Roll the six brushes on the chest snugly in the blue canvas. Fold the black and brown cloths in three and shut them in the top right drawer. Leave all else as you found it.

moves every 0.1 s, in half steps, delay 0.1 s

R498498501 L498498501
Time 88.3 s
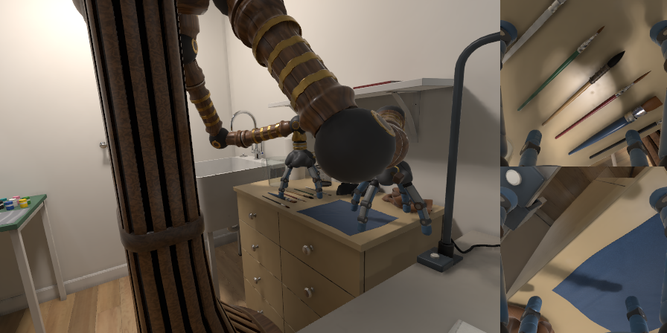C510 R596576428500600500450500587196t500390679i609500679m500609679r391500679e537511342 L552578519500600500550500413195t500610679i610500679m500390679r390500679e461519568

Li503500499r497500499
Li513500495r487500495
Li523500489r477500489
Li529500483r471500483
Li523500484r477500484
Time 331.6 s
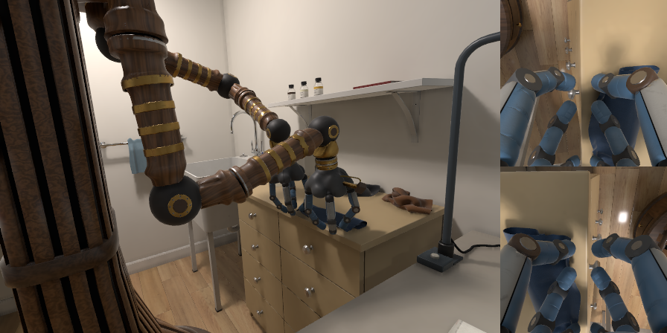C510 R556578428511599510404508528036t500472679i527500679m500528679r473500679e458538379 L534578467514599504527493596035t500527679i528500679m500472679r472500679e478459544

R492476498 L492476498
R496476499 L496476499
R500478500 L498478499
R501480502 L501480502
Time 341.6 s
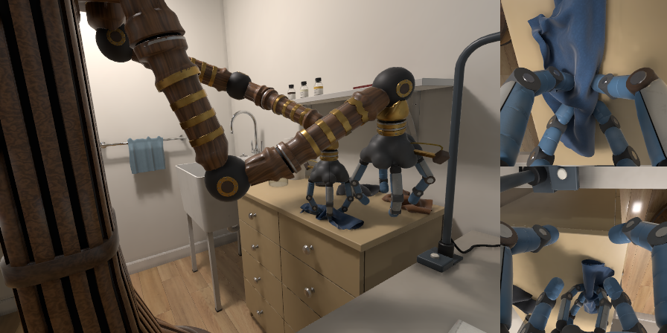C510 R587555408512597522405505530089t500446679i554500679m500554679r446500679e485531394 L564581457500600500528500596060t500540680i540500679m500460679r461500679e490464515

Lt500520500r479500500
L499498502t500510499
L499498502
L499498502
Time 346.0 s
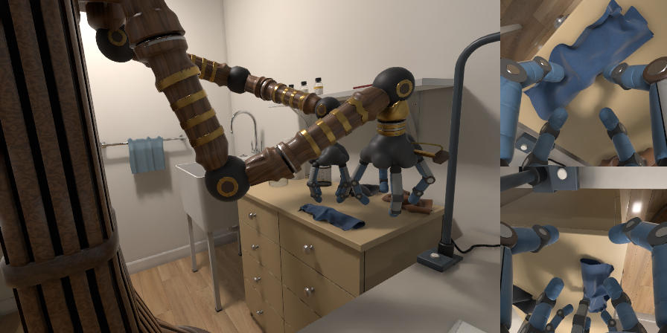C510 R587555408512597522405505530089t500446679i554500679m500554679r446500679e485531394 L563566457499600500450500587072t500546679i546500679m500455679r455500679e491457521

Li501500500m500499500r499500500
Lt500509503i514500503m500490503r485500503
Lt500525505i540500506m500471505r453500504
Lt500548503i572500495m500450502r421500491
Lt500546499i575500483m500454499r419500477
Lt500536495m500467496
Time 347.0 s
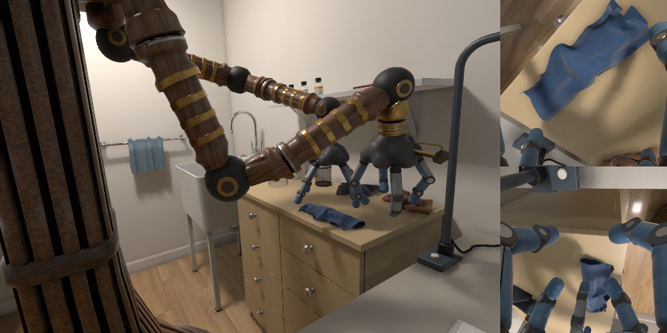C510 R587555408512597522405505530089t500446679i554500679m500554679r446500679e485531394 L563566457499600500450500587195t500609679i638500664m500391679r357500660e491457521

hold
Lt500493500m500504500
Lt500488500m500510500
Lt500488500m500513500
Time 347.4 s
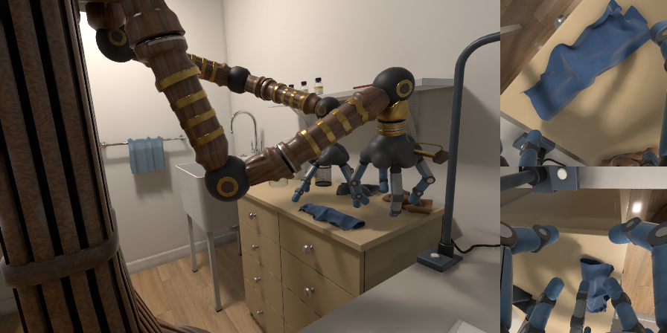C510 R587555408512597522405505530089t500446679i554500679m500554679r446500679e485531394 L563566457499600500450500587188t500603679i645500658m500395679r354500657e491457521

L498500501t500491500m500512500
Lt500494500m500512500
Lt500496500m500512500
Lt500495500m500512500
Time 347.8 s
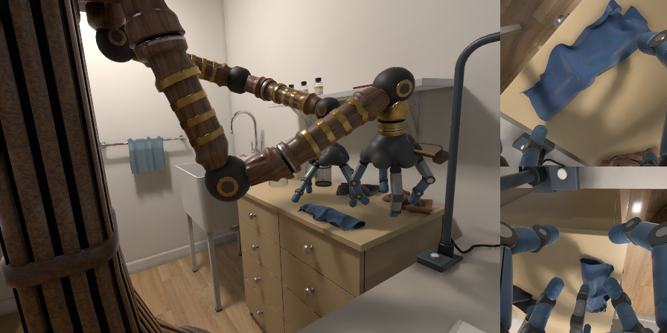C510 R588555408512597522405505530089t500446679i554500679m500554679r446500679e485531394 L563566457499600500450500587164t500593679i645500658m500409679r354500657e490458521

Lt500494500m500512500
Lt500492499m500512500
Lt500492500m500512500
Lt500492500m500512500
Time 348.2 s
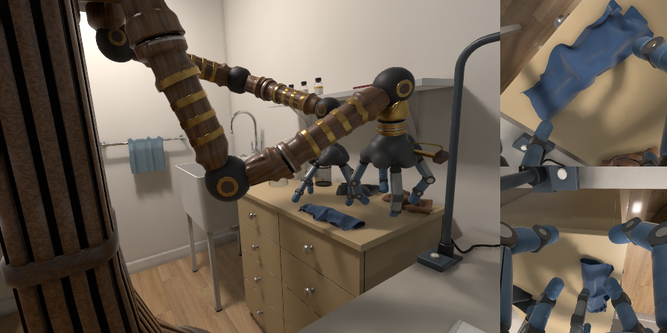C510 R587555408512597522405505530089t500446679i554500679m500554679r446500679e485531394 L563566457499600500450500587141t500585679i645500658m500424679r354500657e490457521

Lt500492500m500512500
Lt500492500m500512500
Lt500491500m500512500
Lt500491500m500512500
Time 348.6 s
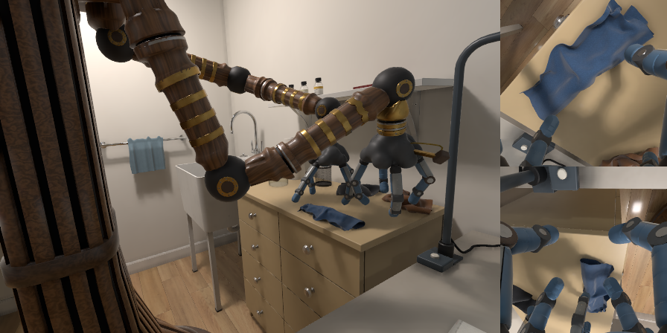C510 R587555408512597522405505530089t500446679i554500679m500554679r446500679e485531394 L563566457499600500450500587114t500573679i645500658m500440679r354500657e490457521

Lt500489500m500512500
Lt500488500m500512500
Lt500488500m500512500
Lt500488500m500512500
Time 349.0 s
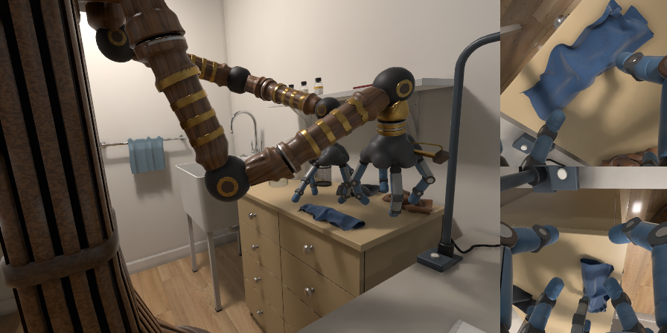C510 R588555408512597522405505530089t500446679i554500679m500554679r446500679e485531394 L563566457499600500450500587085t500559679i645500658m500454679r354500657e490457521

Lt500488500m500505500
Lt500488500m500505500
Lt500488500m500502500
Lt500499499m500504499
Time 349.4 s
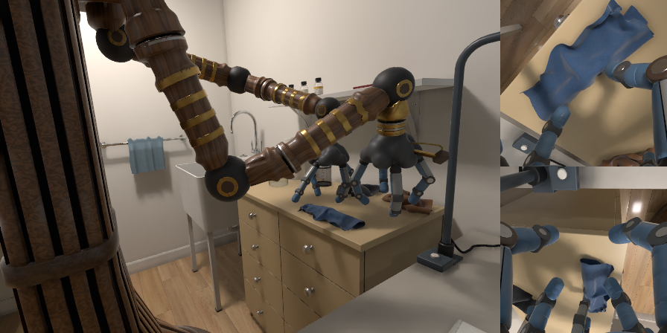C510 R587555408512597522405505530089t500446679i554500679m500554679r446500679e485531394 L563566457499600500450500587063t500544679i645500658m500461679r354500657e490457521

Lt500497498i496500504m500508497r504500504
Lt500496500i501500500m499500500r499500500
Lt500496500i499500501m500502500r501500501
Lt500495499i497500502m500505498r503500502
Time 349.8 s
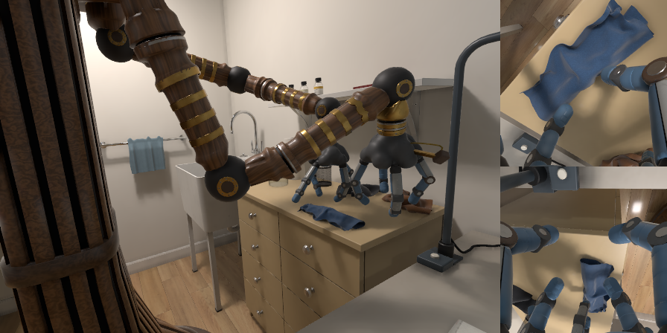C510 R587555408512597522405505530089t500446679i554500679m500554679r446500679e485531394 L563566457499600500450500587055t500540678i645500658m500465678r355500658e490457521

Lt500499501i501500499m500498501r499500499
Lt500499500m500499500
Lt500500501i505500496m500494502r495500496
Li505500496m500497501r495500496
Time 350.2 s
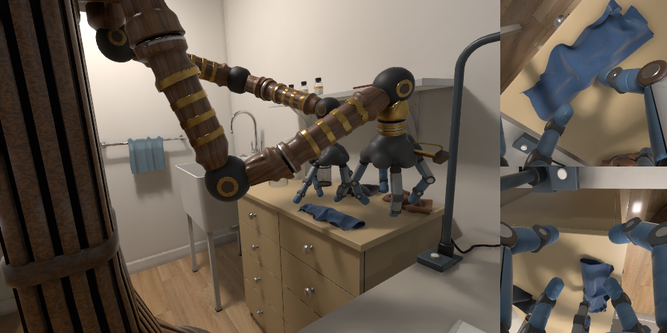C510 R588555408512597522405505530089t500446679i554500679m500554679r446500679e485531394 L563566457499600500450500587054t500538678i643500661m500465678r357500660e490457521

L498500501r497500497
hold
L498500499r498500498
hold
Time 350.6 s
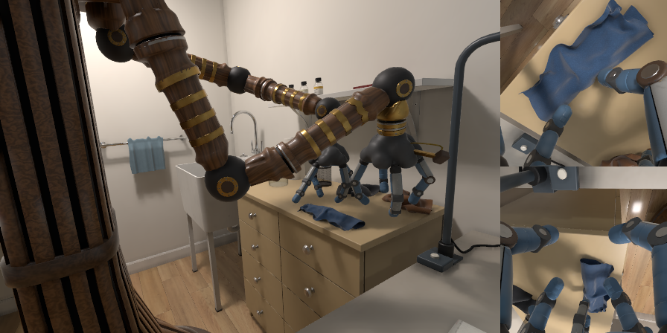C510 R587555408512597522405505530089t500446679i554500679m500554679r446500679e485531394 L564567457499600500450500587055t500538679i644500659m500463679r357500660e490458521

L498500501
hold
hold
L498500501
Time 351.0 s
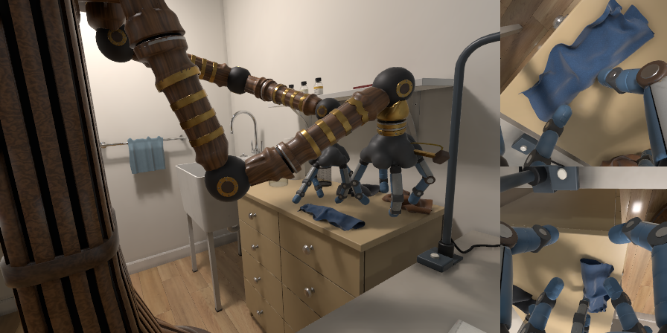C510 R587555408512597522405505530089t500446679i554500679m500554679r446500679e485531394 L564567457499600500450500587055t500538679i644500659m500463679r356500660e490458521

hold
Lr497500497
hold
L499500502
hold
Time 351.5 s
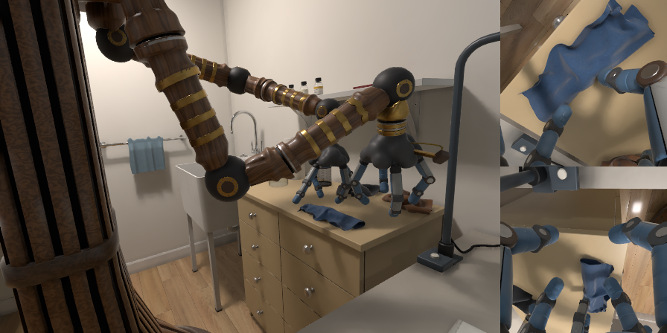C510 R587555408512597522405505530089t500446679i554500679m500554679r446500679e485531394 L564567457499600500450500587055t500538679i644500659m500463679r357500660e490458521

L498500499
hold
L498500501
hold
L498500501
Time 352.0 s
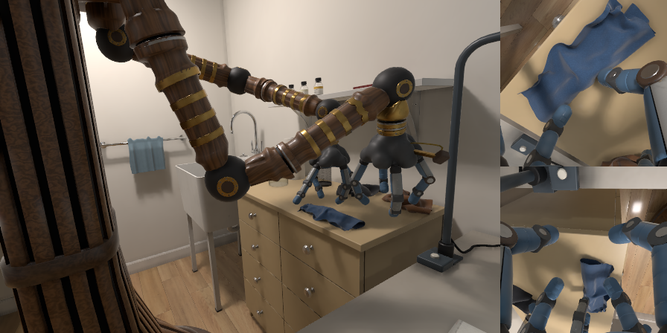C510 R588555408512597522405505530089t500446679i554500679m500554679r446500679e485532394 L564568457499600500450500587055t500538679i644500659m500463679r357500660e490459520

L498500501
hold
L498500501
hold
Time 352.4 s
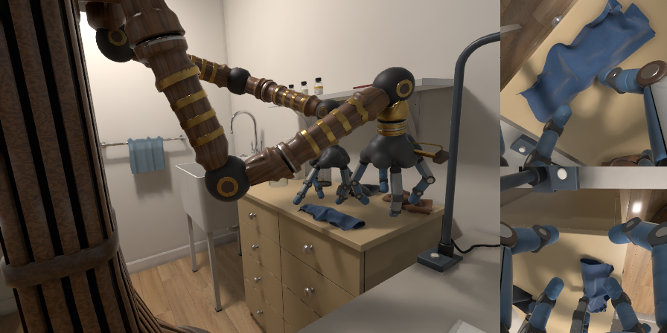C510 R587555408512597522405505530089t500446679i554500679m500554679r446500679e485531394 L564568457499600500450500587055t500538679i644500659m500463679r357500660e490459520

hold
L498500501
hold
hold
Lt500503500m500497500r498500498
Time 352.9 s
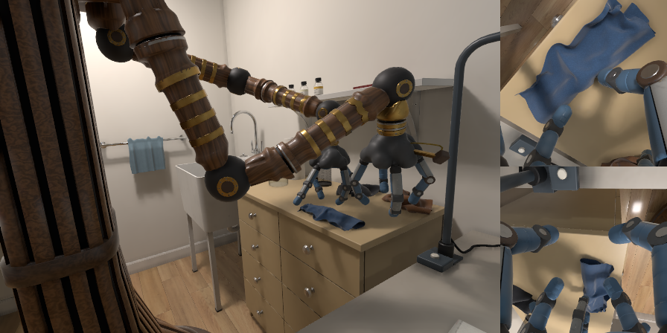C510 R588555408512597522405505530089t500446679i554500679m500554679r446500679e485531394 L564569457499600500450500587055t500538679i644500659m500463679r357500660e490459520

Lt500504500m500498500
Lt500507502i496500504m500495502r504500503
Lt500507502m500495502r504500504
Lt500507502i495500504m500495502r504500504
Lt500507501i495500504m500495501r505500504
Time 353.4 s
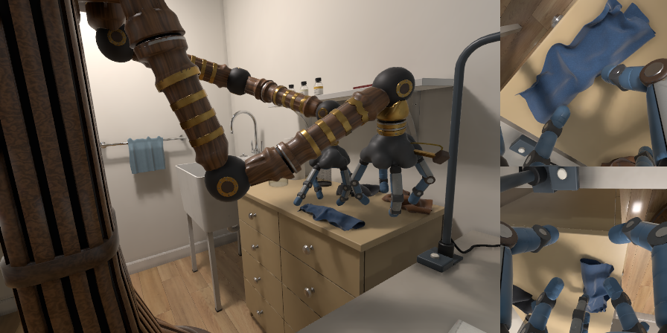C510 R587555408512597522405505530089t500446679i554500679m500554679r446500679e485531394 L564569457499600500450500587070t500547681i640500663m500457681r362500665e490459520

Lt500507501i495500504m500495501
Lt500507501i495500504m500495501r505500504
Lt500508501i495500504m500495501r505500503
Lt500508501i495500503m500495501r505500503
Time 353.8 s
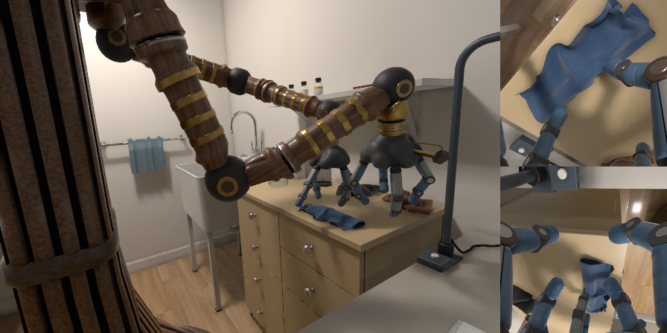C510 R587555408512597522405505530089t500446679i554500679m500554679r446500679e485531394 L564569457499600500450500587083t500554682i635500667m500452682r368500669e490459520

Lt500508501i495500503m500495501r505500503
Lt500508501i495500503m500495501r505500503
Lt500508500i495500503m500495501r505500503
Lt500508500i495500503m500495501r505500503
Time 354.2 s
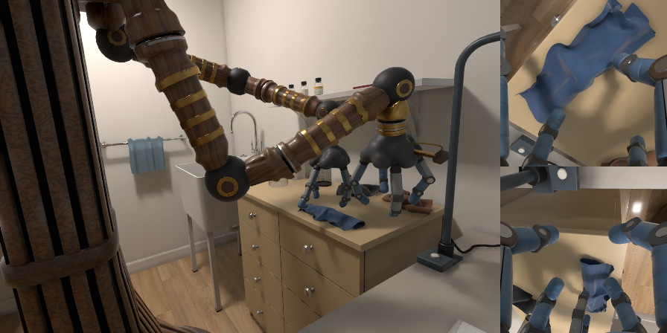C510 R587555408512597522405505530089t500446679i554500679m500554679r446500679e485531394 L564569457499600500450500587099t500565683i624500674m500446683r380500676e490459520

Lt500508500i495500503m500494501r505500503
Lt500508500i495500503m500494501r505500503
Lt500508500i495500503m500494501r505500503
Lt500508499i495500503m500494500r505500503
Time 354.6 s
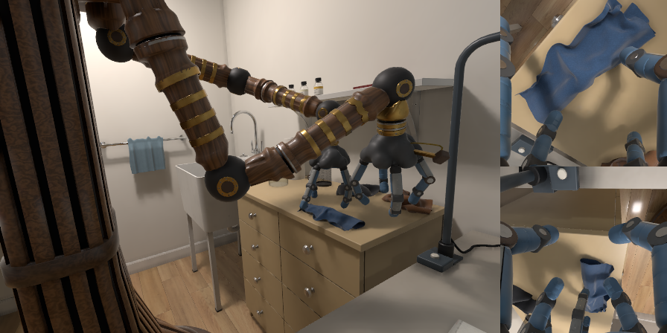C510 R587555408512597522405505530089t500446679i554500679m500554679r446500679e485531394 L564569457499600500450500587118t500576683i616500679m500439684r387500680e490459520

Lt500508499i495500503m500494500r505500502
Lt500508499i495500502m500494500r505500502
Lt500508499i494500502m500494500r506500502
Lt500508499i495500502m500494500r506500502
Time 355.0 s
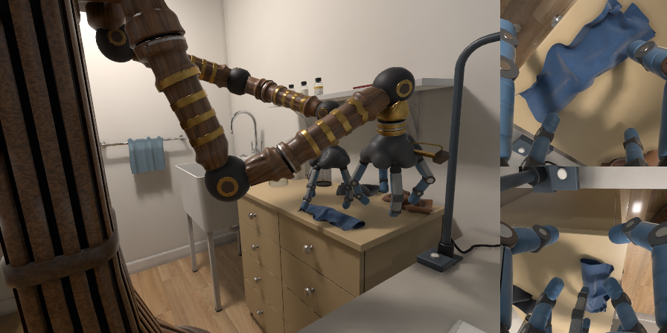C510 R587555408512597522405505530089t500446679i554500679m500554679r446500679e485531394 L564569457499600500450500587135t500586682i606500683m500432684r393500683e490459520

Lt500508498i495500502m500494500r506500502
Lt500508498i495500502m500494500r506500502
Lt500508498i494500502m500494500r506500502
Lt500508498i494500502m500494500r505500502
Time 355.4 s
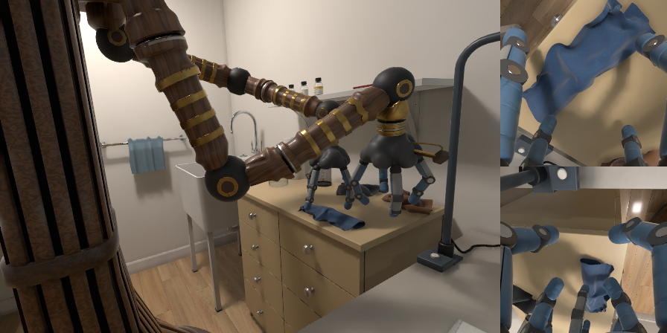C510 R587555408512597522405505530089t500446679i554500679m500554679r446500679e485531394 L564569457499600500450500587152t500596680i598500686m500425684r400500685e490459520

Lt500508498i494500502m500494500r504500501
Lt500508498i494500502m500494500r502500500
Lt500507497i494500502m500494499r500501500
Lt500507497i494500501m500494499r502500500
